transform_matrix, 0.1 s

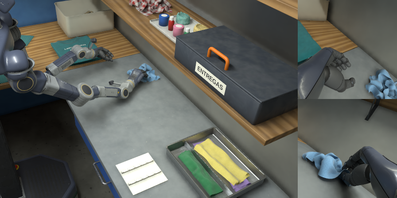R 765 51 35, 69 44 -57, 48 31 82, 0, tips 15 37 125, 21 54 126, 4 51 125, -12 54 122, -28 57 109. L 640 228 97, 75 -32 -57, -39 -92 0, 30, tips 15 -24 124, 21 -69 125, 4 -69 125, -12 -70 121, -27 -72 109. Base. Camera 41 -1402 1126, 38 69 -62, 89 -45 4
right matrix: -0.536 0.482 0.693 0.765 0.844 0.308 0.439 0.051 -0.002 0.820 -0.572 0.035; gripper: 0.000; thumb: 0.015 0.037 0.125; index: 0.021 0.054 0.126; middle: 0.004 0.051 0.125; ring: -0.012 0.054 0.122; little: -0.028 0.057 0.109
left matrix: 0.528 -0.392 0.753 0.640 -0.226 -0.920 -0.321 0.228 0.819 -0.001 -0.574 0.097; gripper: 0.030; thumb: 0.015 -0.024 0.124; index: 0.021 -0.069 0.125; middle: 0.004 -0.069 0.125; ring: -0.012 -0.070 0.121; little: -0.027 -0.072 0.109
base: 0.000 0.000 0.000

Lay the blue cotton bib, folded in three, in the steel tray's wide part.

right matrix: -0.537 0.494 0.684 0.763 0.844 0.316 0.434 0.050 -0.002 0.810 -0.587 0.035; thumb: 0.015 0.042 0.125; index: 0.021 0.047 0.125; middle: 0.004 0.047 0.126; ring: -0.012 0.049 0.122; little: -0.028 0.052 0.109
left gripper: 0.031; ring: -0.012 -0.070 0.122; little: -0.028 -0.072 0.109
